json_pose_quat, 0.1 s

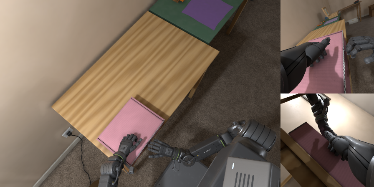R 365 -5 22, 87 26 -42, 36 25 90, 0, tips 54 80 67, 19 68 88, 4 71 93, -11 66 89, -27 57 76. L 426 44 72, -20 -34 -92, -47 86 -21, 0, tips 54 -80 67, 20 -68 88, 4 -71 93, -11 -66 88, -27 -58 77. Base. Camera 275 125 1116, 27 -29 -92, -78 -62 -4
{"right": {"position": [0.365, -0.005, 0.022], "rotation": [0.352, 0.456, 0.709, 0.407], "gripper": 0.000, "thumb": [0.054, 0.080, 0.067], "index": [0.019, 0.068, 0.088], "middle": [0.004, 0.071, 0.093], "ring": [-0.011, 0.066, 0.089], "little": [-0.027, 0.057, 0.076]}, "left": {"position": [0.426, 0.044, 0.072], "rotation": [0.142, 0.227, -0.953, 0.144], "gripper": 0.000, "thumb": [0.054, -0.080, 0.067], "index": [0.020, -0.068, 0.088], "middle": [0.004, -0.071, 0.093], "ring": [-0.011, -0.066, 0.088], "little": [-0.027, -0.058, 0.077]}, "base": [0.000, 0.000, 0.000]}

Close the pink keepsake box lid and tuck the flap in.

{"right": {"position": [0.365, -0.004, 0.022], "gripper": 0.001, "thumb": [0.055, 0.079, 0.068], "middle": [0.004, 0.070, 0.093]}, "left": {"position": [0.426, 0.045, 0.081], "rotation": [0.143, 0.228, -0.952, 0.144], "middle": [0.004, -0.071, 0.094], "ring": [-0.011, -0.066, 0.089]}}
